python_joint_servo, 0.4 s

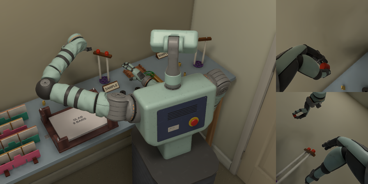R joints 21 14 -43 119 -38 -37 61, 473 32 168, 85 35 -39, 30 28 91, 81, tips 13 -10 103, 18 89 104, 3 90 105. L joints 79 77 -53 106 86 -104 89, 568 340 276, 11 23 -97, -96 -24 -16, 15, tips 13 -24 104, 20 -50 105, 5 -53 105. Torso joints 252. Base. Camera -805 519 1221, 69 -30 -66, -39 -92 0
right.servo_j([0.365, 0.252, -0.744, 2.083, -0.667, -0.637, 1.056])
right.gripper.move(0.081)
right.move_thumb(0.013, -0.010, 0.103)
right.move_index(0.018, 0.089, 0.104)
right.move_middle(0.003, 0.090, 0.105)
left.servo_j([1.374, 1.347, -0.928, 1.857, 1.506, -1.811, 1.560])
left.gripper.move(0.015)
left.move_thumb(0.013, -0.024, 0.104)
left.move_index(0.020, -0.050, 0.105)
left.move_middle(0.005, -0.053, 0.105)
torso.move(0.252)
base.move(0.000, 0.000, 0.000)

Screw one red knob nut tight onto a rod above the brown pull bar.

right.servo_j([0.365, 0.253, -0.745, 2.084, -0.666, -0.638, 1.056])
left.servo_j([1.438, 1.286, -0.953, 1.832, 1.589, -1.910, 1.617])
left.gripper.move(0.000)
left.move_thumb(0.013, -0.038, 0.100)
left.move_index(0.019, -0.044, 0.103)
left.move_middle(0.005, -0.046, 0.102)
